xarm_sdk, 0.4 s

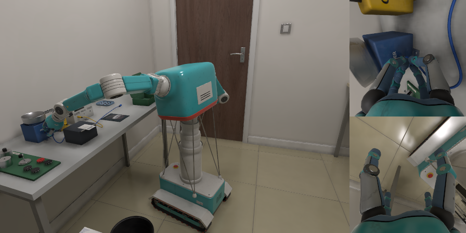R 177 -273 489, 0 0 -100, 0 100 0, 126, tips 0 -73 123, 72 0 123, 0 72 123, -72 0 123. L 428 709 812, 72 15 -68, -34 -78 -52, 3, tips 0 11 120, 3 0 121, 0 -5 122, -15 0 121. Base. Camera -729 1184 1277, 55 -76 -36, -82 -57 -4
right.set_servo_cartesian([177.1, -273.0, 488.9, 180.0, -0.1, 180.0])
right.set_gripper_position(850)
right.move_thumb(0.0, -72.6, 123.2)
right.move_index(72.4, 0.0, 123.3)
right.move_middle(0.0, 72.4, 123.3)
right.move_ring(-72.4, 0.0, 123.3)
left.set_servo_cartesian([428.0, 709.1, 812.3, -142.4, -30.6, -44.7])
left.set_gripper_position(18)
left.move_thumb(0.0, 10.6, 120.0)
left.move_index(2.8, 0.0, 121.0)
left.move_middle(0.0, -5.4, 122.0)
left.move_ring(-15.0, 0.0, 121.4)
base.move(0.0, 0.0, 0.0)

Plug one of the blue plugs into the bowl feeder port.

right.set_servo_cartesian([177.2, -273.1, 489.0, 180.0, -0.1, 180.0])
right.move_index(72.3, 0.0, 123.3)
right.move_ring(-72.3, 0.0, 123.3)
left.set_servo_cartesian([435.9, 711.1, 812.4, -142.4, -30.6, -44.7])
left.set_gripper_position(0)
left.move_thumb(0.0, -11.3, 103.0)
left.move_index(-30.2, 0.0, 85.0)
left.move_middle(0.0, 30.5, 84.0)
left.move_ring(21.0, 0.0, 90.4)
